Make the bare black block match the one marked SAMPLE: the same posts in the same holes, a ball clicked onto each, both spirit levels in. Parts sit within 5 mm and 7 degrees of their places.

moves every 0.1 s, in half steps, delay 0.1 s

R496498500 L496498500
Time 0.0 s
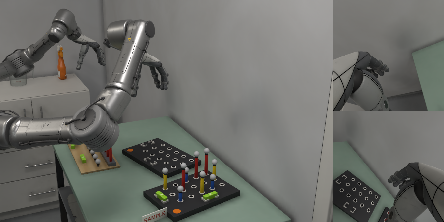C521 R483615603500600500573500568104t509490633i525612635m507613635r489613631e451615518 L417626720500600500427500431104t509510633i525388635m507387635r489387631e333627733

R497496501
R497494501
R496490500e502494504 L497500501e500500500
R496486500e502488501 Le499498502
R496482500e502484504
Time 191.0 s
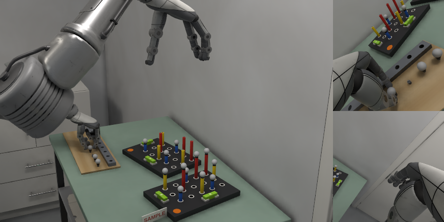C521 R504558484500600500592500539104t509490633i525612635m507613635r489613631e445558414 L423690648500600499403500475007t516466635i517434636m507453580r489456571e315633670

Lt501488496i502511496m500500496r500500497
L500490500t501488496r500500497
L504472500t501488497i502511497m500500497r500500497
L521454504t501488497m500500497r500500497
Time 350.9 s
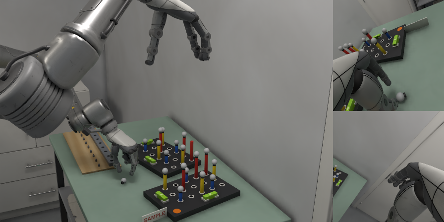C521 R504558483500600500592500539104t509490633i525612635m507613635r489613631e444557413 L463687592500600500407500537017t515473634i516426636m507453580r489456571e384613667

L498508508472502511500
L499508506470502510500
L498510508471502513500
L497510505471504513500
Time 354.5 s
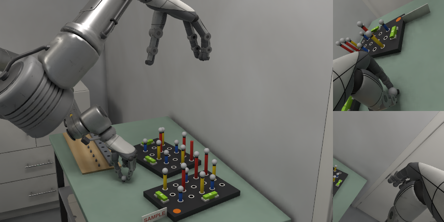C521 R504558483500600500592500539104t509490633i525612635m507613635r489613631e444557413 L463692592501599512405497532005t516465634i518437636m507452570r489455561e385619663

L495500492535498489500t501488496
L497500493535498489500t501489497e537510462
L497500493535496489500
L497502493535496489500
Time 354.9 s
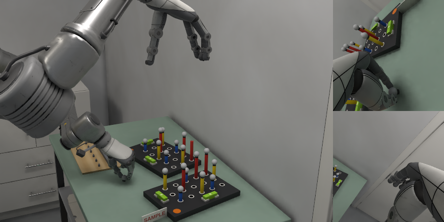C521 R504558483500600500592500539104t509490633i525612635m507613635r489613631e445557414 L463692592509593536404498528005t516465634i518437636m507451568r489453560e391623656

L497504493535496489500
L496504495530496490500
L496506495519498493500
L497510498511500497500
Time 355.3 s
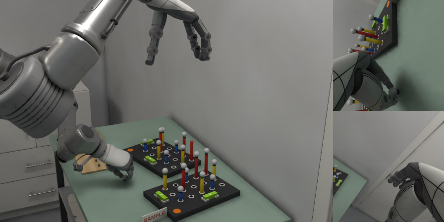C521 R504558483500600500592500539104t509490633i525612635m507613635r489613631e445557414 L463692591514582556403499525005t516465634i518437636m507451568r489453560e397626647

L497510501
L497508501
hold
L497502501
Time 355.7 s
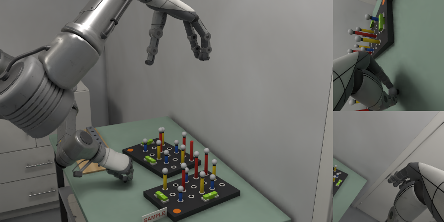C521 R504558483500600500592500539104t509490633i525612635m507613635r489613631e445557414 L463694591515577561403500525005t516466634i518437636m507451568r489453560e398628645

hold
hold
Lt501494498i501506498
L497500501t500499500i500499500
Lt500501500
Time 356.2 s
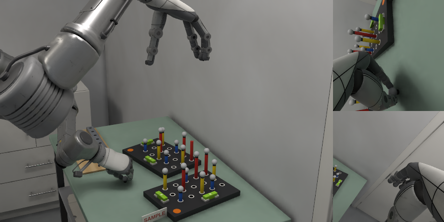C521 R504558483500600500592500539104t509490633i525612635m507613635r489613631e445557414 L463694591515577561403500525006t516466634i518437636m507451568r489453560e398628645

L497496501i500499500e505492499
L495474492t500501500e512486500
L493456484498498499500t500501500i500499500e513484498
L495462490488494500500t499505500i499495500m500500501
